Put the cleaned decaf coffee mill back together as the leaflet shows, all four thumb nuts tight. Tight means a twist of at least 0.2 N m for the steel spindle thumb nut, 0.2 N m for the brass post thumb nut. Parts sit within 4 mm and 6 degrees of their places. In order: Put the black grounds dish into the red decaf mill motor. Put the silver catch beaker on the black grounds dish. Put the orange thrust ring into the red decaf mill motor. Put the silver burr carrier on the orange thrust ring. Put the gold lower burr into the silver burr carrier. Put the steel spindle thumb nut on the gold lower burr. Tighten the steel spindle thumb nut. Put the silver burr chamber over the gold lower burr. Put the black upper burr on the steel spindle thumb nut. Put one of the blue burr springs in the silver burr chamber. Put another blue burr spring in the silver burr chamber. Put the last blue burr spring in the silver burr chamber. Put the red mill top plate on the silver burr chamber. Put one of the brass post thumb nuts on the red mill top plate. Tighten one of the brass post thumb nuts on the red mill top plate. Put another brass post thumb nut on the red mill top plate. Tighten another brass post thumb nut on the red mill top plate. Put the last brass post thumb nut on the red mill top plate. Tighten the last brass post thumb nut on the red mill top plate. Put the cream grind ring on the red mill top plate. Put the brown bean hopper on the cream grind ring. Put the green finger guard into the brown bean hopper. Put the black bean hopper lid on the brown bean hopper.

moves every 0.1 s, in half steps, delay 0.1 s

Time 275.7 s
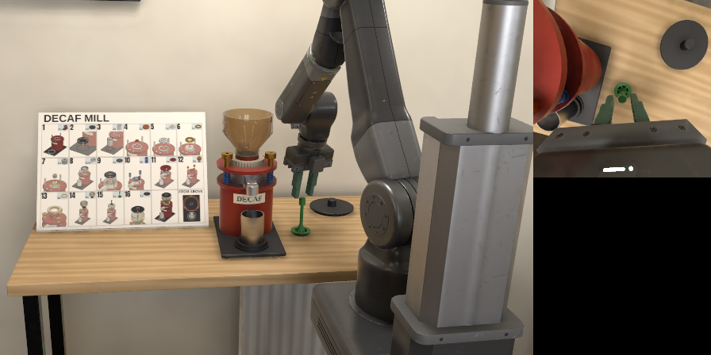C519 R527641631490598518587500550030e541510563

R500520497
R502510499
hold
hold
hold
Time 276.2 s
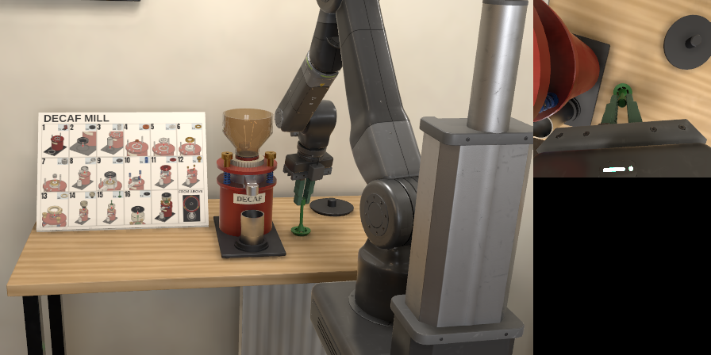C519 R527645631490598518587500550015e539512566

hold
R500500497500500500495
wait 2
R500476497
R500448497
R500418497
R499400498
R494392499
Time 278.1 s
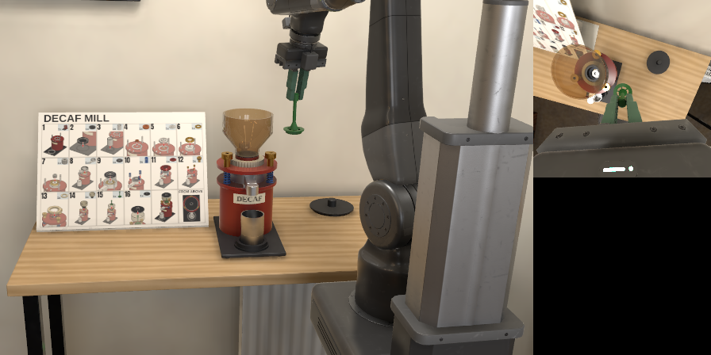C519 R519577631490598518587500550015e552497534

R438442500
R416468504
R405488505
R416512504
R440536502
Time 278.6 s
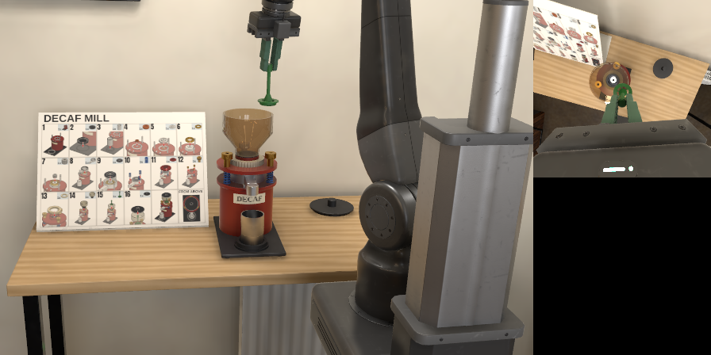C519 R504563631490598518587499550015e546499537

R468566501
R490588497
R500598497
R503592498
R503566498
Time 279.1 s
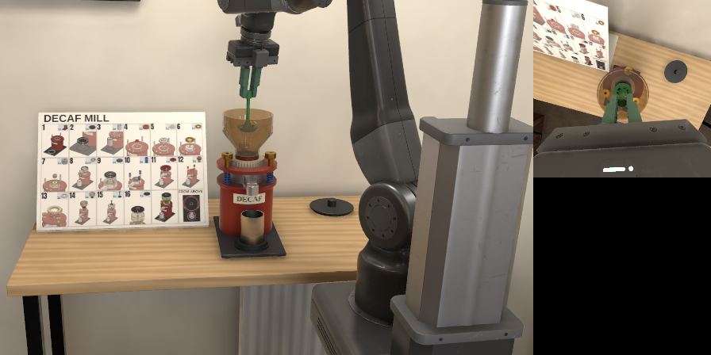C519 R492582632490598518587500550015e540501542

R503538498
R503514498
hold
hold
R500498497
R500502497
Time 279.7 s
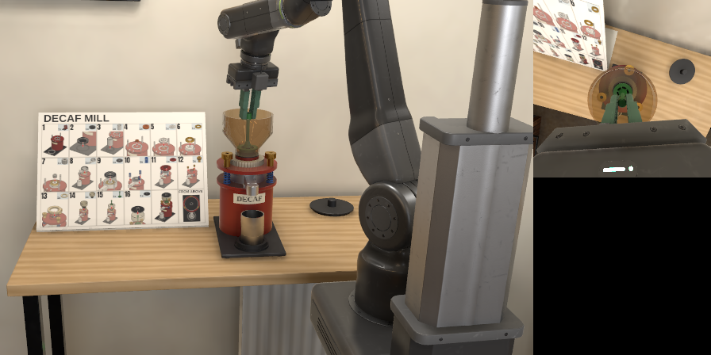C519 R492592631490598518587500550015e538502544

R500506497
R502508499
R502506499
R502506499
R503508498
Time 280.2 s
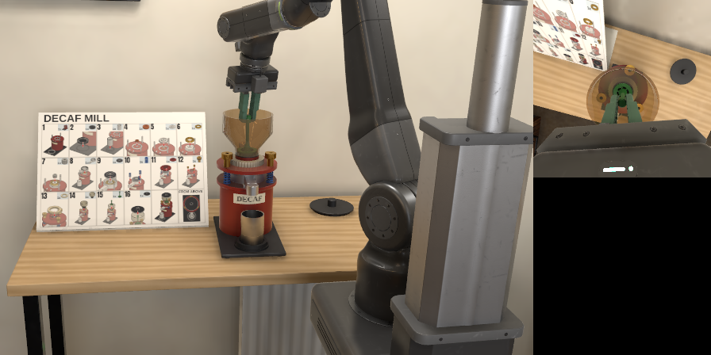C519 R492594631490598518587500550015e538503544

R503508498
R502506499
hold
hold
R500500497501500502510
hold
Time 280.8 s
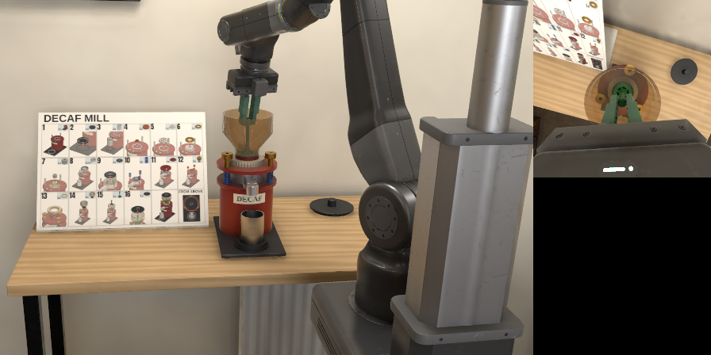C519 R492596632490598518587500550015e537503545

hold
hold
R502496499
R503480498
R504460499500502500500
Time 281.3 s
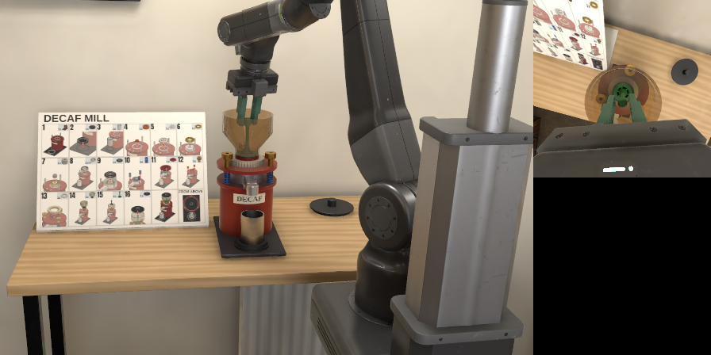C519 R492596631489598518587500550025e537503545

R510442503
R517436510497502500500
R540456525496506498500
R563482543495510496513
R580502556492514496500
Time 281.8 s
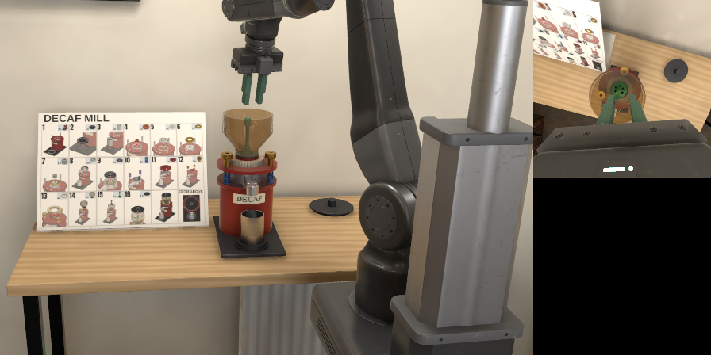C519 R496583634491598517588500548025e540502544

R586516558492514496500
R581540555493514497500
R571562547495512496500
R562578542495510496500
R557584538496510498500
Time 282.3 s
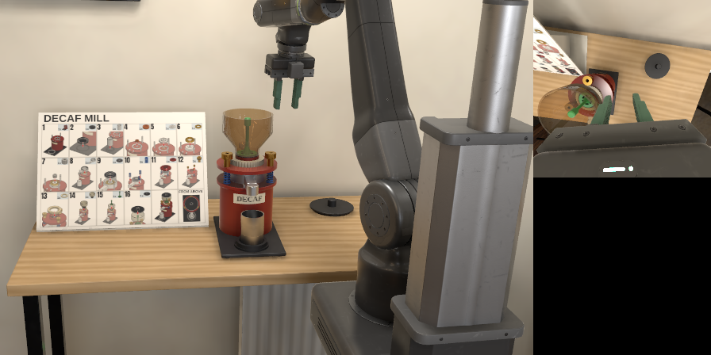C519 R515589648495599512593501537038e542506557

R557586535496510498500
R556586533496510498500
R555586535496510498500
R554586537494508499500
R554586537494508499500
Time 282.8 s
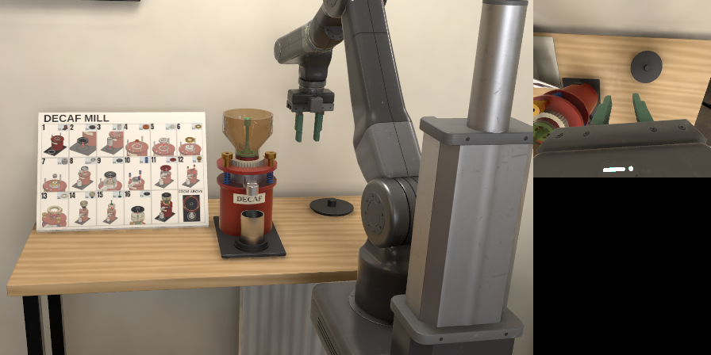C519 R530612659498600507596500529038e543516573

R554586537496510498500
R555586535496510498500
R555586535496510498500
R544588530497508500500
R532586521
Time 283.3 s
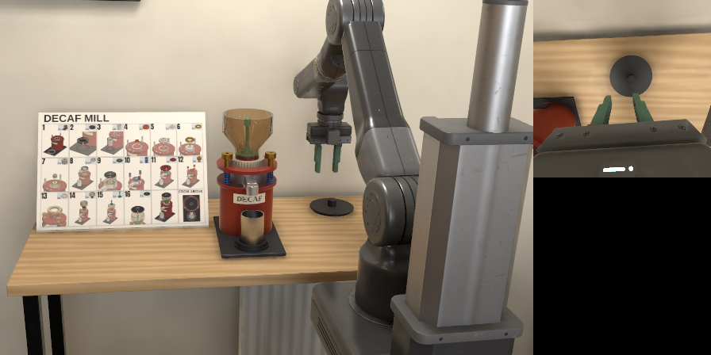C519 R546639671500600501598500519038e547531591

R517564510500502500500
R507538503
R502514499
R500502497
hold
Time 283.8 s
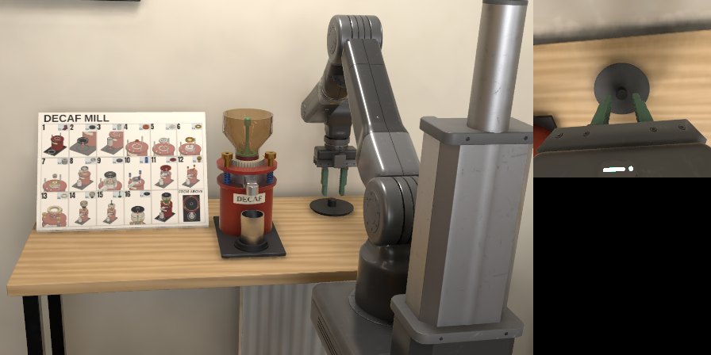C519 R551654674500600500599500517038e548540599

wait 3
R499498498
hold
R499498498
hold
hold
R499512498
R498524497
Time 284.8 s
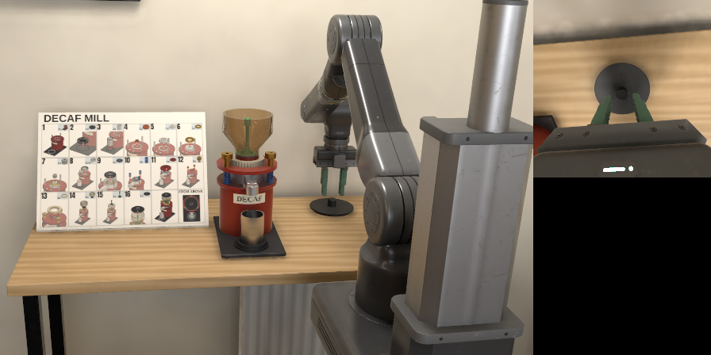C519 R551654674500600500599500517038e548540599

R498532497
R500530497500500500480
R502522499
R502510499
R499502498
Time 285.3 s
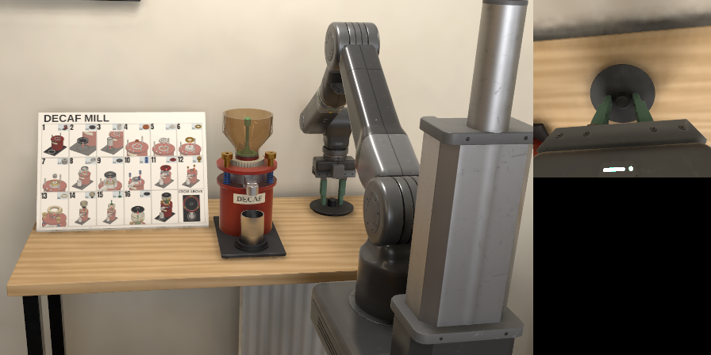C519 R550661674500600500599500517038e547544601

hold
hold
hold
R502498499500500500492
hold
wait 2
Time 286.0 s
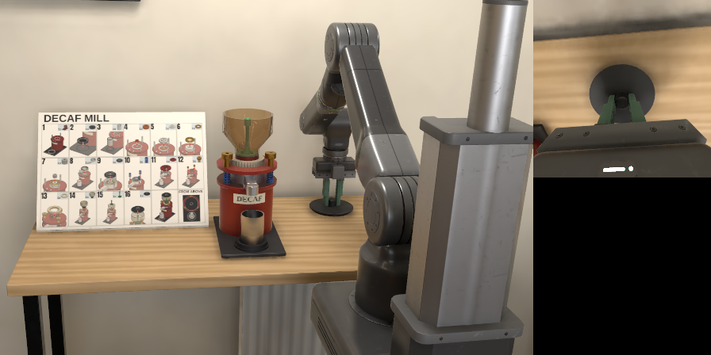C519 R550662674500600500599500517023e547544602

R498476497
R494452495
R485426486
R475410479
R466404473
R462406471
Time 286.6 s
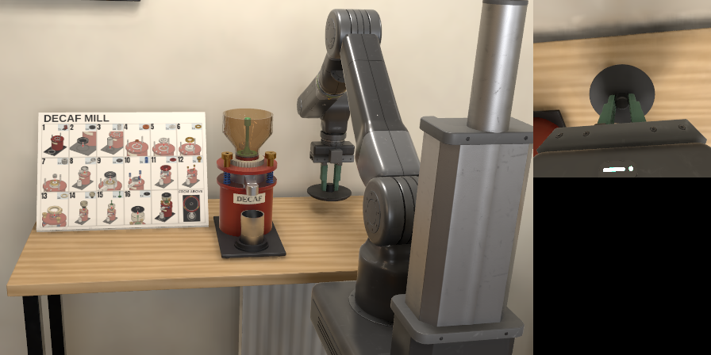C519 R547648672500600500599500517023e546536595

R461408469
R462408471
R462406471
R461406469
R461408469
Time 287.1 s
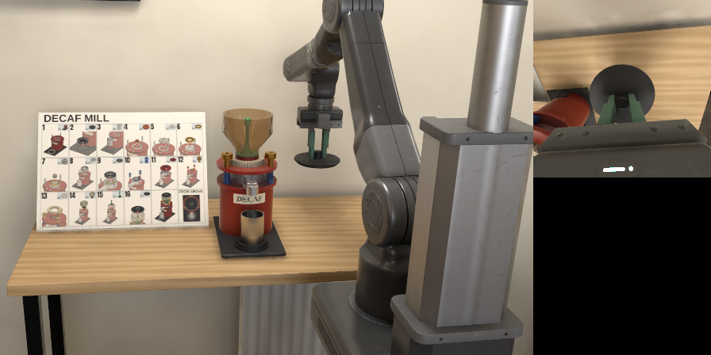C519 R537622664500600500599500517023e544522581

R462408471
R462408471
R462408468
R461408469
R459410468
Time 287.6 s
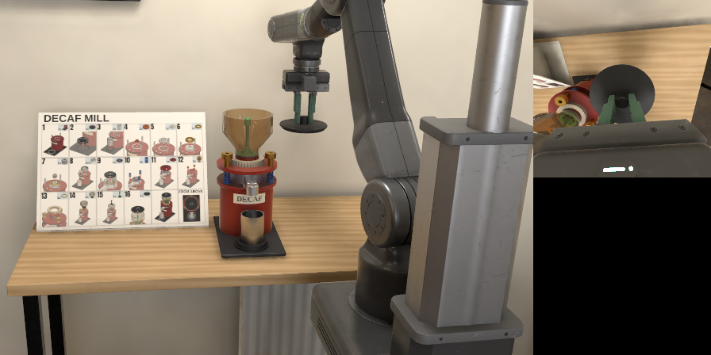C519 R527600657500600500599500517023e542513568

R449422460
R439440453
R427460447
R421476441
R420486440
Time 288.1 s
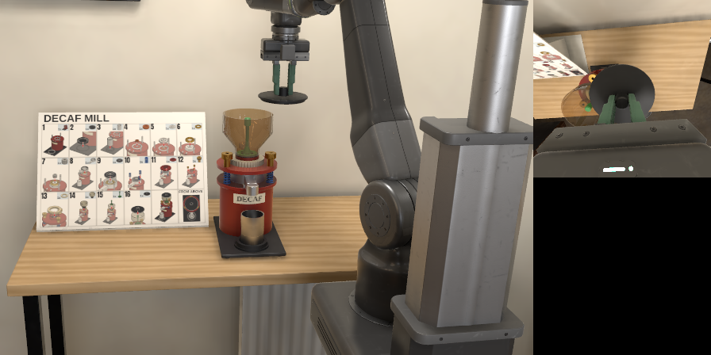C519 R511579645500600500599500517023e539507557

R425492441
R442508453
R459526468
R480532482
R494526492
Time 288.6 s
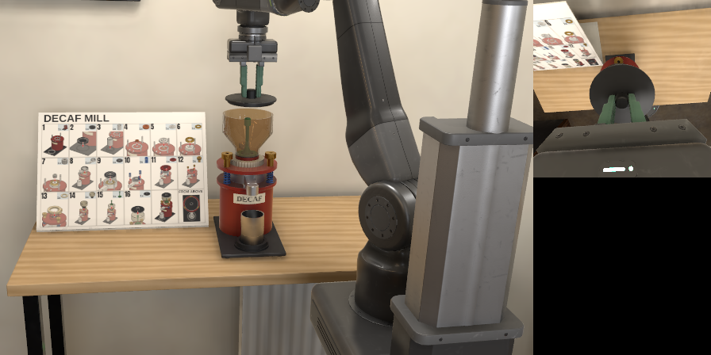C519 R493581632500600500599500517023e534505550

hold
R502502499
hold
R503498498
hold
R503498498
hold
R503502498
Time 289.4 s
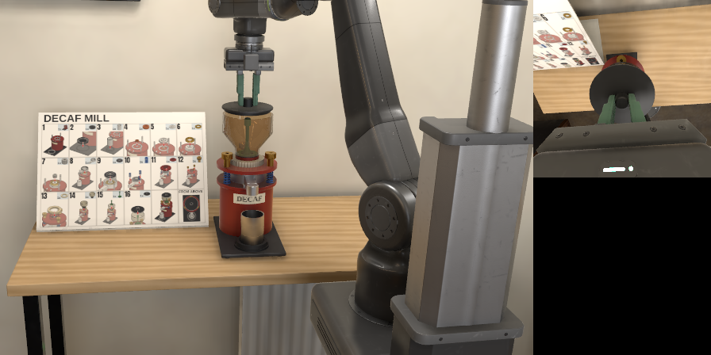C519 R492584631500600500599500517023e534506550

R503504498
R503506498
R502506499
R502508499
R502508496
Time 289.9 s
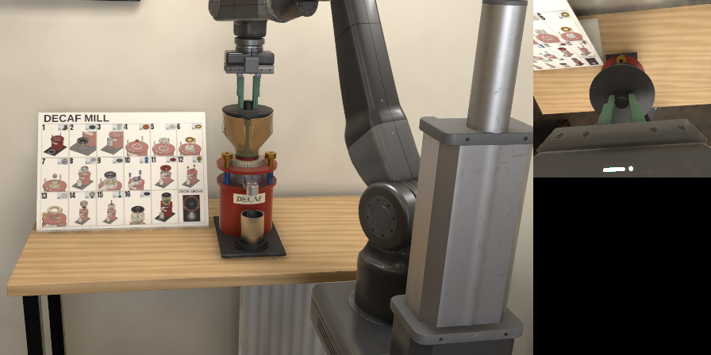C519 R492586631500600500599500517023e534506551

R502506496
R502504499
R502502499
hold
hold
R502500499500500500512
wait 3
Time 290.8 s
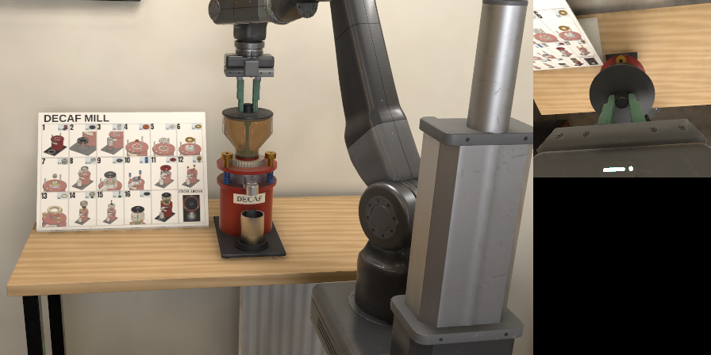C519 R492588631500600500599500517023e533506551

hold
hold
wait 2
R502488496
R502468496
R504448495
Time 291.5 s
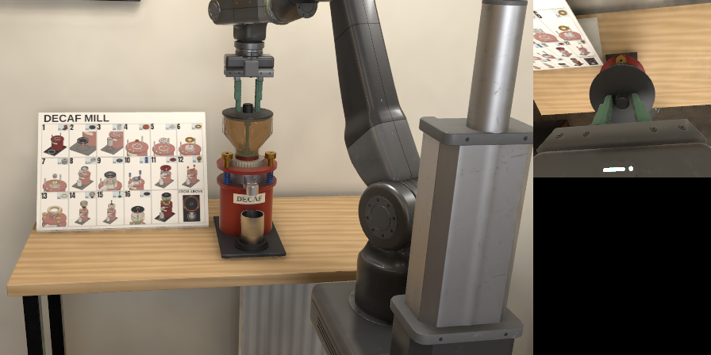C519 R492587631500600500599500517035e534506551

R509434489
R518438470
R533454444
R547472422
R555484409
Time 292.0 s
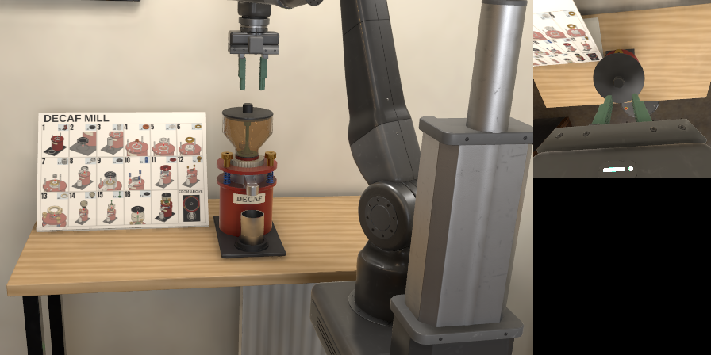C519 R495574627500600500599500517035e539502543

R551490414
R541492431
R527494456
R512498482
R502500496
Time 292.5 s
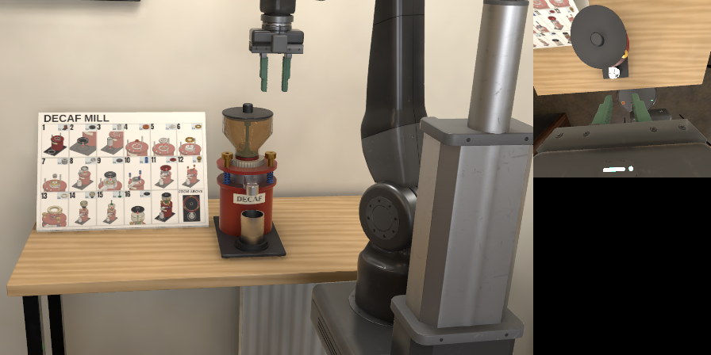C519 R507571606500600501599500517035e552496526

hold
hold
hold
hold
hold
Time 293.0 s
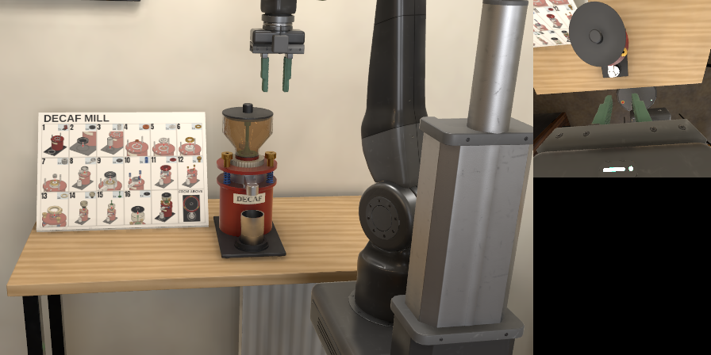C519 R508571605500600500599500517035e552496525

hold
hold
hold
hold
hold
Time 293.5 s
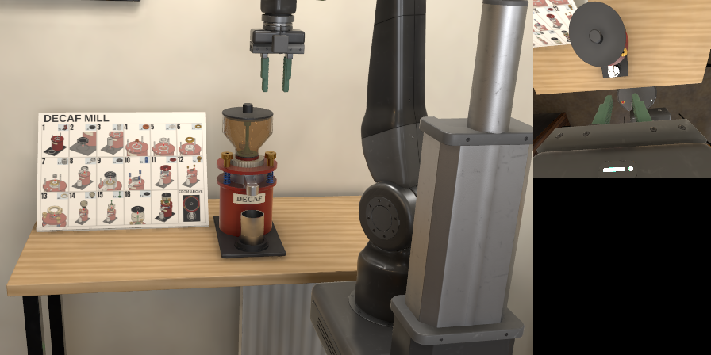C519 R508571605500600500599500517035e552496525

done
